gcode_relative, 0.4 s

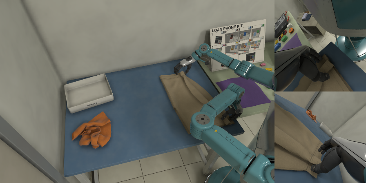R 691 -337 835, 17 19 -97, 65 72 26, 52, tips 15 13 125, 21 80 125, 4 81 125. L 300 -140 833, 25 27 -93, 62 69 37, 52, tips 15 -13 125, 21 -80 125, 4 -80 125. Base. Camera 328 633 1781, 42 -52 -75, -82 -57 -6

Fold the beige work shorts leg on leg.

T1 G91 G1 X-3.8 Y-3.2 Z21.1 A-1.1 B1.4 C0.0 S52.4
T2 G91 G1 X-2.6 Y-5.2 Z21.5 A-1.3 B1.5 C0.0 S52.0
